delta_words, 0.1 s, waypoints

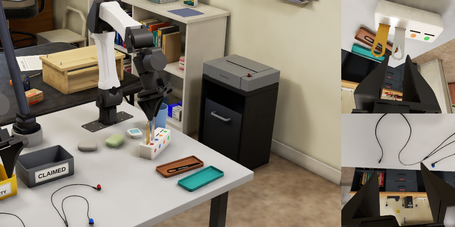R -414 775 1255, 39 85 -35, 54 10 84, 75. L -31 764 1652, 39 91 -17, 40 0 92, 29. Camera 1694, 2 42 91, 100 -4 0

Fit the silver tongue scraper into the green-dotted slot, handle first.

R right 0 L right 5 down 14 near 2 tipaway 0
